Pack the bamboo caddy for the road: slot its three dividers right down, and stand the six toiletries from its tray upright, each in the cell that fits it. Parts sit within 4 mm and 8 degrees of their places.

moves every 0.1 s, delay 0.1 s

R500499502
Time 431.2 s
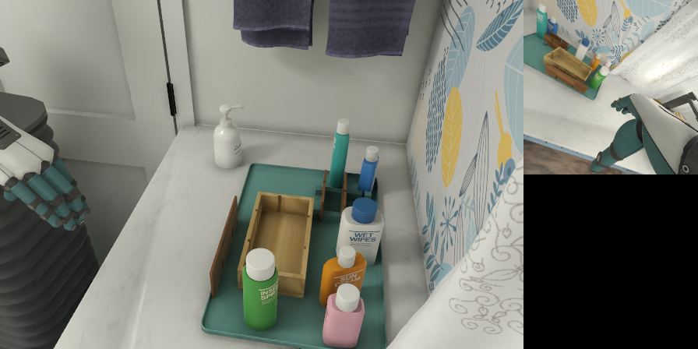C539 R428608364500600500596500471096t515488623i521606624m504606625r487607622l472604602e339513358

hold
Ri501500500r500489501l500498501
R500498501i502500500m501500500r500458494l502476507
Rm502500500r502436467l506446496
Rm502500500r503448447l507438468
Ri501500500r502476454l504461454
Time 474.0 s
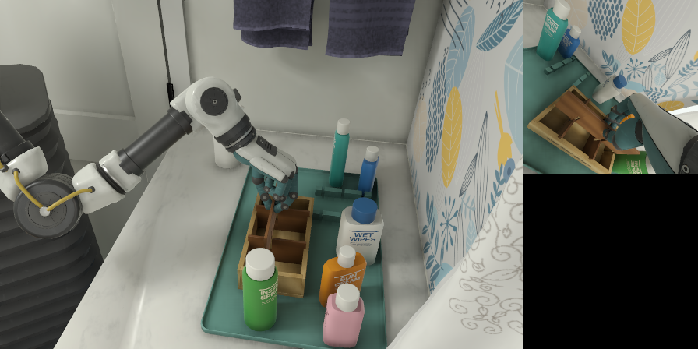C539 R510639397500598483599498489000t515538624i523554625m506553626r490543556l478541551e417626383

R499499501
R499500502499500499500
R499502502
R499503502
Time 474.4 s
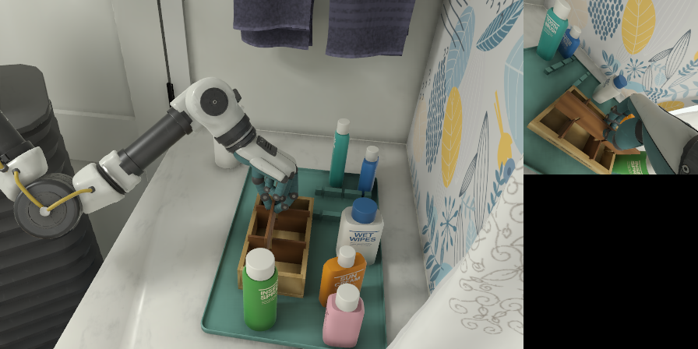C539 R510640398501598482599497489000t515538624i524554626m506553626r490543556l478541551e417627384

R499503502
R499502502
R499502500502500500500
R499503499503500500500
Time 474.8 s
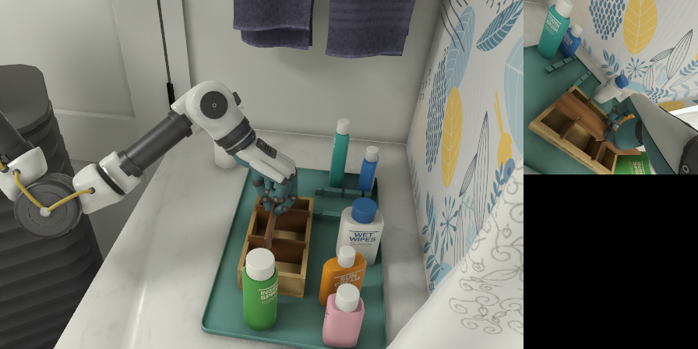C539 R510641398501598482599497489000t515538624i524554626m506553626r490543556l478541551e416627384

hold
hold
hold
hold
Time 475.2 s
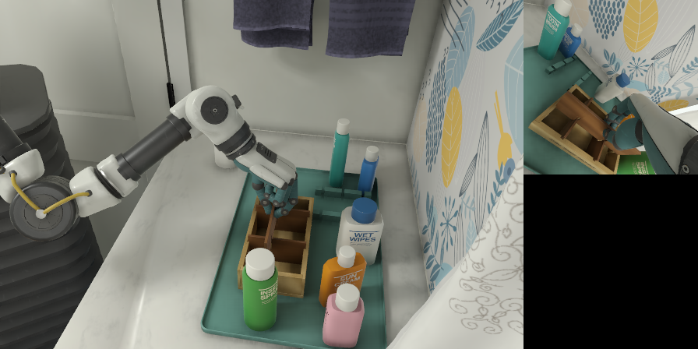C539 R510642398501599485599497489000t515538624i524554626m506553626r490543556l478541551e416627383

R499494500
R499491500500500499500
R498489500
R498491501501500498500
hold
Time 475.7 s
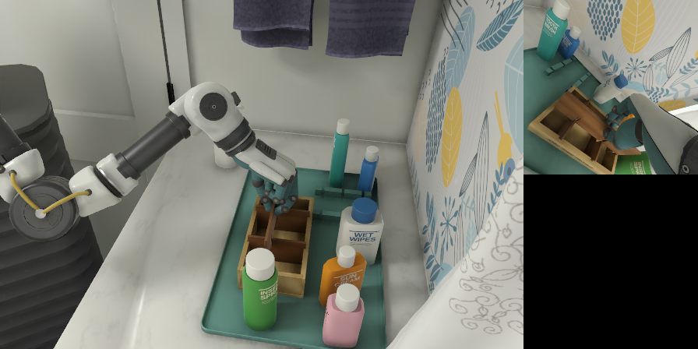C539 R510640397502599485599496489000t515538624i524554626m506553626r490543556l478541551e416626381

R499497501500500499500
hold
hold
hold
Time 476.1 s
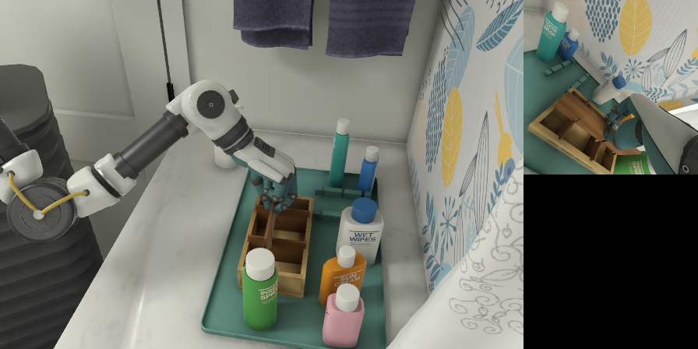C539 R510639397503599485599495489000t515538624i524554626m506553626r490543556l478541551e416626381

hold
R499499501499500499500
R499501502
R499503502
R499503502
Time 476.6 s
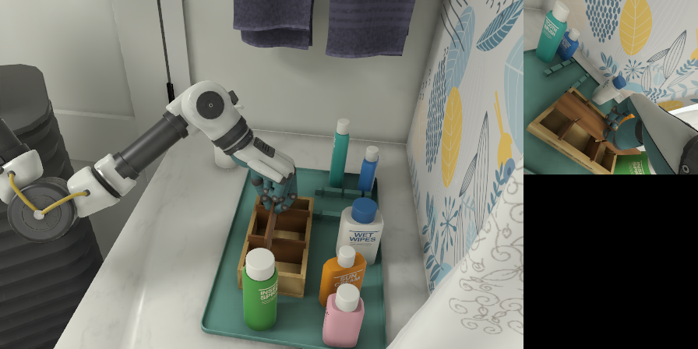C539 R510640398504599484599494489000t515538624i524554626m506553626r490543556l478541551e415627382

R499502502
R499503500502500500500
R499503499503500499500
R499502498
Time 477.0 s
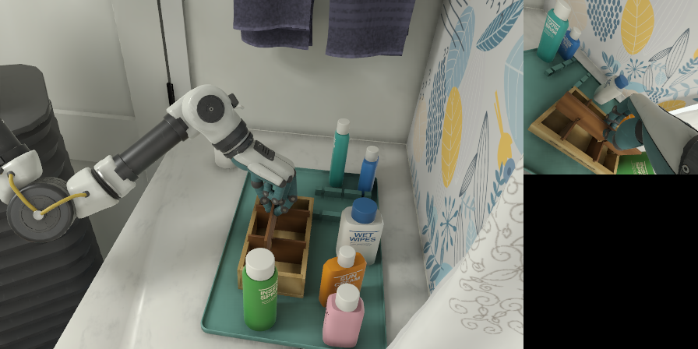C539 R510642398504599486599494489000t515538624i524554626m506553626r490543556l478541551e414627380

hold
R499498501
hold
hold
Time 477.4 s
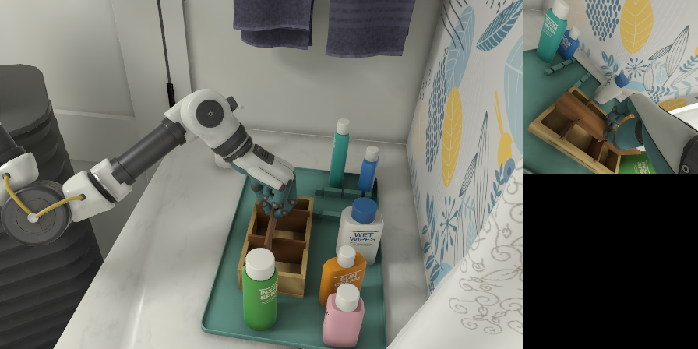C539 R510642397505599487599494489000t515538624i524554626m506553626r490543556l478541551e414627380

R499502501
R499508500
R499516500501500500500
R499520500
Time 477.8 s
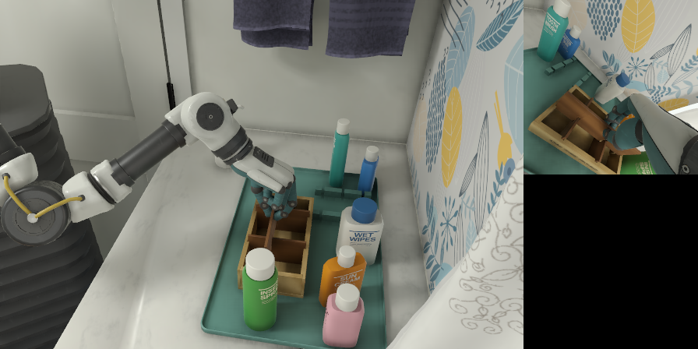C539 R510646397505599487599494489000t515538624i524554626m506553626r490543556l478541551e413628380

R498519501
R498514501
R499508501
R500504501
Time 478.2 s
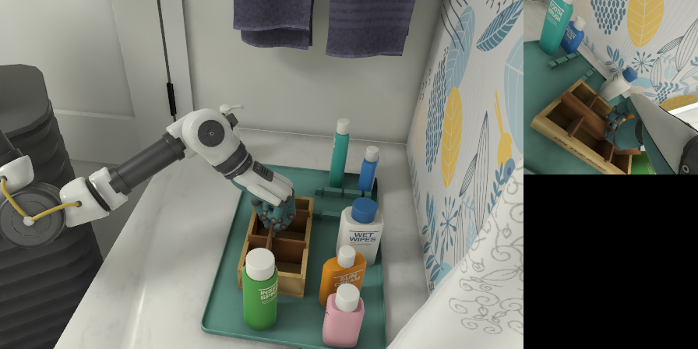C539 R510652397505599488599494489000t515538624i524554626m506553626r490543556l478541551e410629381

hold
R499499501500501500500
hold
hold
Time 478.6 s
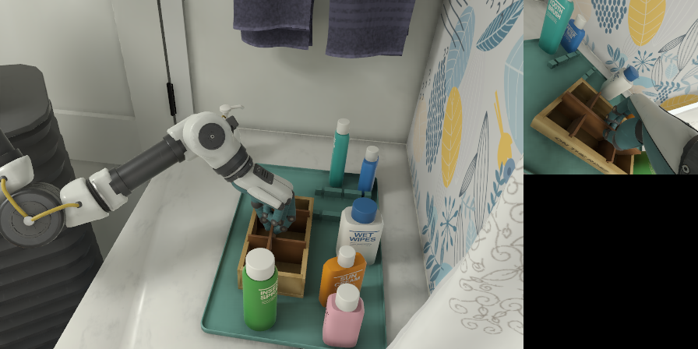C539 R510653397504599488599494488000t515538624i524554626m506553626r490543556l478541551e410630381

hold
Rt500508497i499496498m500496498
Rt500501500i500499500m500499500
R499497501t500498500i500502500m500502500
R499496501t500496500i500505500m500504500
R499492500t500490499i501512499m500513499r500499502l500499501
R500485500t500482499i500519499m500519499r500498506l501498505
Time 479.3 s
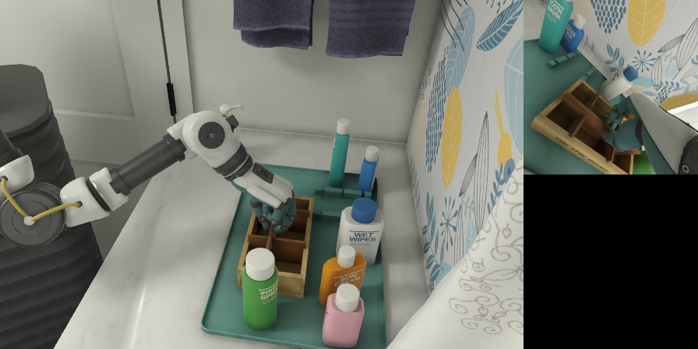C539 R510652397504599488599494488010t515533624i524559625m506558626r490543556l478541551e411629381

R502471499500501500500t500487500i500515500m500515500r500499504l500499504
R505459496501503500500i499508500r500497504l501498504
R513456488502509500500r500499505l501499504
R521462480503515501500
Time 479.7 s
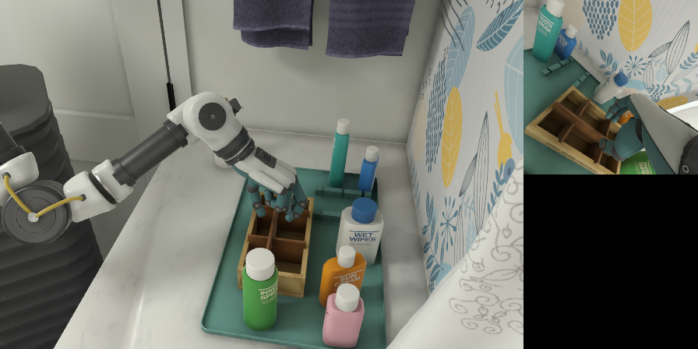C539 R512639395504599489598494483037t515520624i523573625m506573625r490539562l479539556e417625379

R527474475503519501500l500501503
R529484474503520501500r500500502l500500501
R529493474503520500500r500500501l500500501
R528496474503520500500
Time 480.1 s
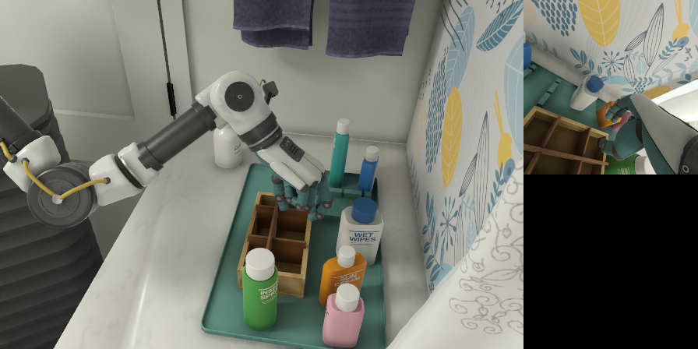C539 R523632385500600493591497458037t515520624i523573625m506573625r490540566l478539559e428618384

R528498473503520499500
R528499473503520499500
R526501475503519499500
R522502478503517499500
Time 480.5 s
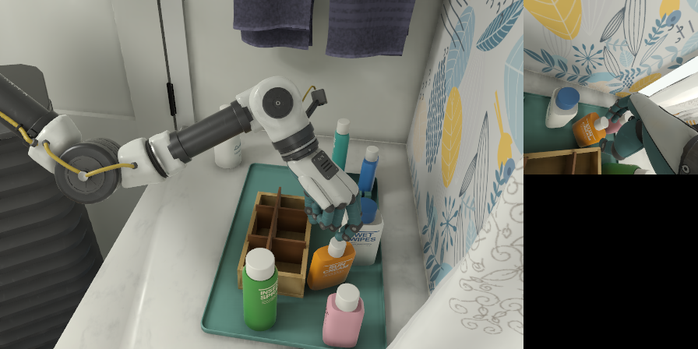C539 R534633375499600498577500436037t515520624i523573625m506573625r490540566l478539559e439610391

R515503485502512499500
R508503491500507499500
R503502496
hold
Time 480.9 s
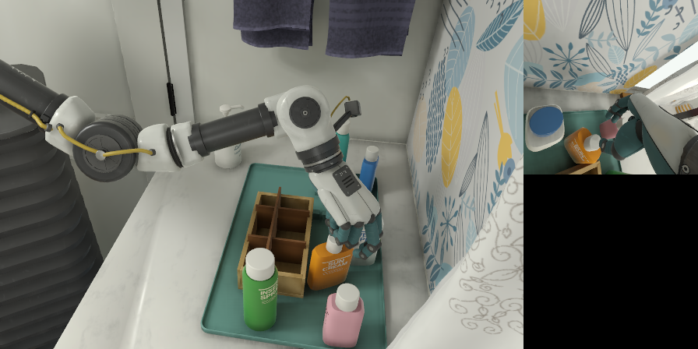C539 R539634371499600500569501427037t515520624i523573625m506573625r490540566l478539559e443605394

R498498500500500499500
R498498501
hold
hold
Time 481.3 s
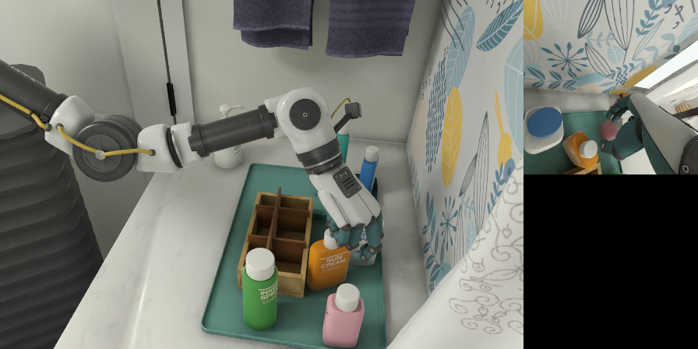C539 R539635370500600500568500427037t515520624i523573625m506573625r490540566l478539559e443605394

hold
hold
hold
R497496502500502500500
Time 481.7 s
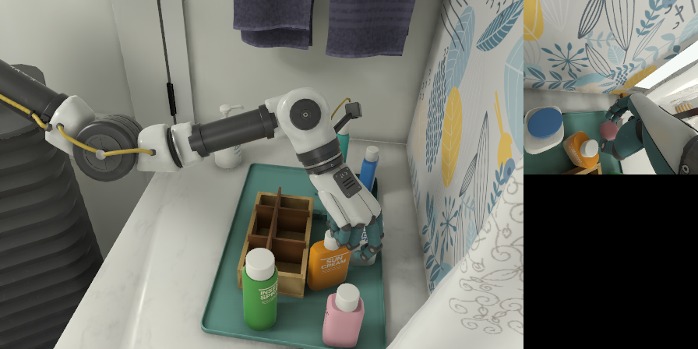C539 R539635371500600500569500427037t515520624i523573625m506573625r490540566l478539559e443605394

R496494505500505500500
R493493511500509499500
R491495517500512499500
R489499520500515500500
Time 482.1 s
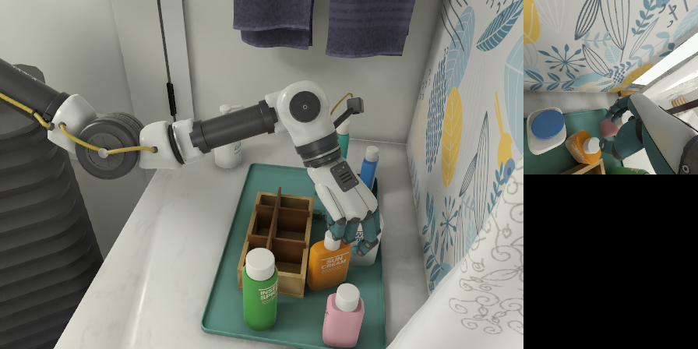C539 R538633374501600500561500420037t515520624i523573625m506573625r490540566l478539559e443606397

R489501519500515500500
R492505514499511500500
R494507508500507500500
hold
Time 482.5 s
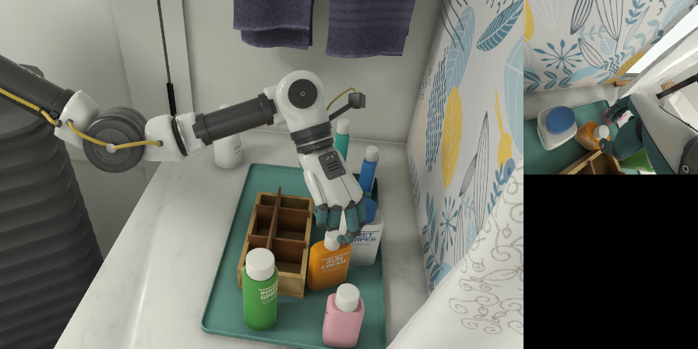C539 R535635380501600500547499412037t515520624i523573625m506573625r490540566l478539559e443607403

hold
hold
hold
hold
R498505502t500505500i500496500m500495500
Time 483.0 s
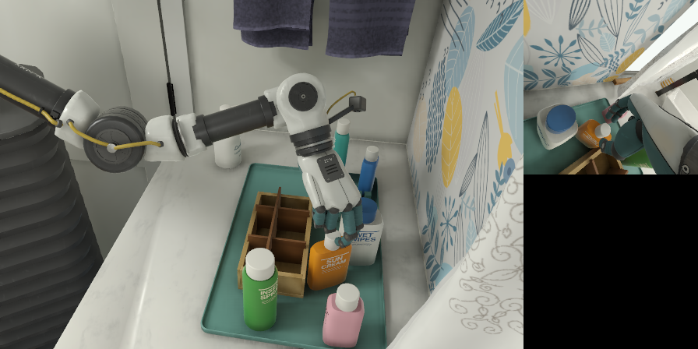C539 R535636380500600500547500412037t515520624i523573625m506573625r490540566l478539559e443607403

R498511502499500501500
R498514501i500496500m500495500
R499511500t500504500i500496500m500494500
R498506500t500503500i500496500
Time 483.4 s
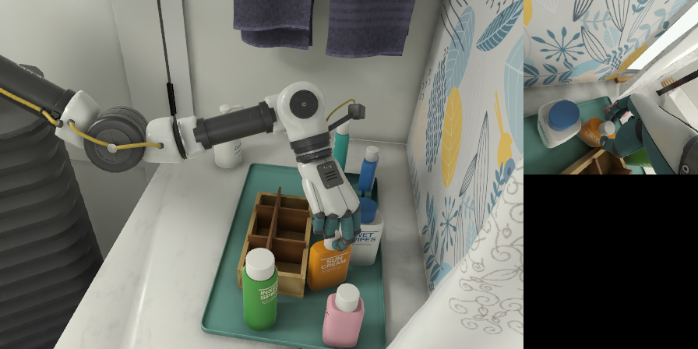C539 R535641380499600499547500412027t515525624i523568625m506567626r490540566l478539559e443607404

Rt500504500i500496500m500494499
Rt500504500i500496500m500499499
Rt500499500i500496500
Ri500496500
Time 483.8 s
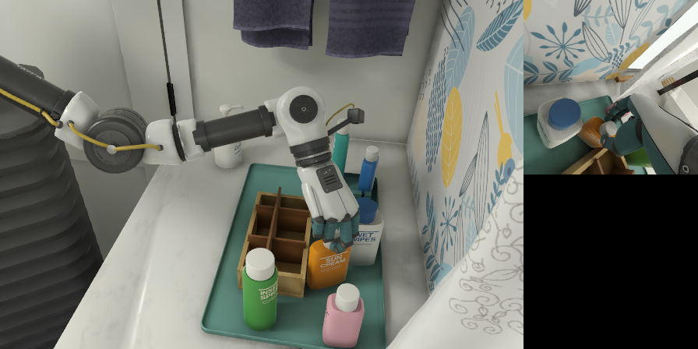C539 R534642380499600499547500412022t515527625i524564625m506565625r490540566l478539559e443608404

Rt500504499i500499499m500497499
Rt501511498i500499499m500495499r500501498l500501498
Rt501509498i500500499m500497499r500500497l501500497
Rt501508498i499498499m500496499l501501497
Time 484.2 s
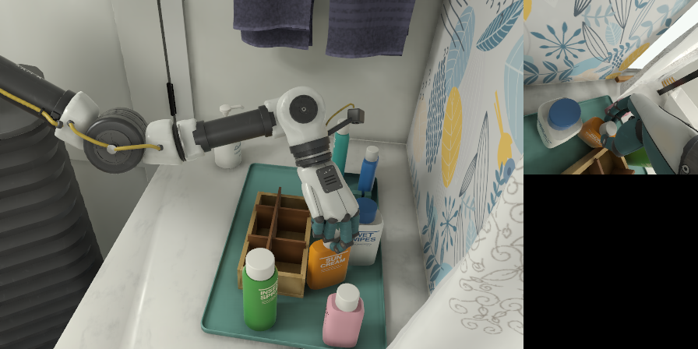C539 R534642380499600499547500412021t515529624i524564625m507564625r490540564l478539558e443608404

Ri499496499m500495498r500500497l501501498
Rr500500497l501501498
R498494500t500507498l500500498
R498487500t500508498r500500497l500500498
